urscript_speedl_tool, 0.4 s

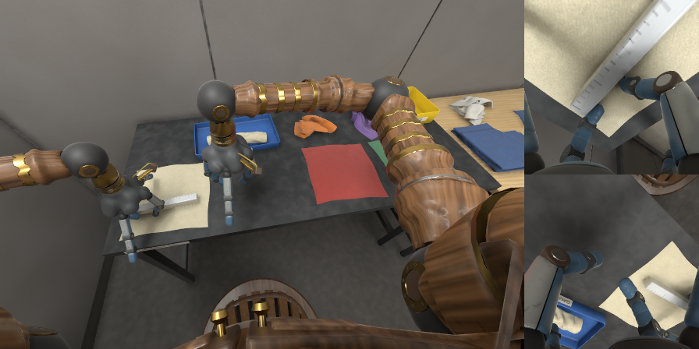R -92 530 360, 0 100 0, -100 0 -5, 40, tips 0 -30 179, 146 0 158, 0 29 179, -146 0 158. L -391 630 289, 0 100 0, 99 0 16, 40, tips 0 30 179, 146 0 157, 0 -30 179, -146 0 157. Base. Head -10 54. Camera 653, 0 81 58, 100 0 0

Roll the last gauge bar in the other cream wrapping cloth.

speedl(in_tool([0.013, 0.011, 0.007, 0.00, 0.00, 0.00]), a=5) # right
rq_move(203) # right
set_thumb([0.000, 0.000, 0.000]) # right
set_index([0.000, 0.000, 0.000]) # right
set_middle([0.000, 0.000, 0.000]) # right
set_ring([0.000, 0.000, 0.000]) # right
speedl(in_tool([0.006, 0.001, 0.000, 0.00, 0.00, 0.00]), a=5) # left
rq_move(203) # left
set_thumb([0.000, 0.000, 0.000]) # left
set_index([0.000, 0.000, 0.000]) # left
set_middle([0.000, 0.000, 0.000]) # left
set_ring([0.000, 0.000, 0.000]) # left
set_base([0.000, 0.000, 0.000])
set_head([0.00, 0.00])
